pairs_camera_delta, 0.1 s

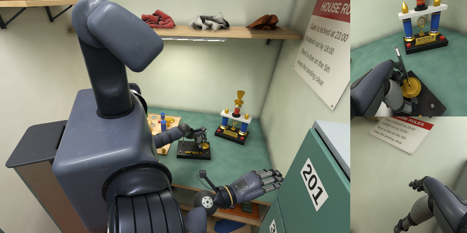R 299 232 608, 82 32 48, 51 -79 -35, 96, tips 15 -12 123, 21 106 124, 4 106 125, -13 107 122, -28 104 102. L 180 178 1110, 42 83 36, -38 52 -76, 39, tips 15 -10 118, 15 -85 119, 6 -44 74, -10 -40 66, -22 -39 59. Base. Camera 1602, -1 -83 -55

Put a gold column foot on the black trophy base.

R: position x=+0 y=+0 z=+0 thumb thumb_x=+0 thumb_y=+0 thumb_z=+0 index index_x=+0 index_y=+0 index_z=+0 middle middle_x=+0 middle_y=+0 middle_z=+0 ring ring_x=+0 ring_y=+0 ring_z=+0 little little_x=+0 little_y=+0 little_z=+0 | L: position x=+0 y=-1 z=-3 rotation rx=+0.1 ry=-0.1 rz=+0.0 grip=+7 thumb thumb_x=-1 thumb_y=+7 thumb_z=+0 index index_x=+0 index_y=+0 index_z=+0 middle middle_x=+0 middle_y=+0 middle_z=+0 ring ring_x=+0 ring_y=+0 ring_z=+0 little little_x=+0 little_y=+0 little_z=+0 | base forward=+0 left=+0 turn_left=+0.0
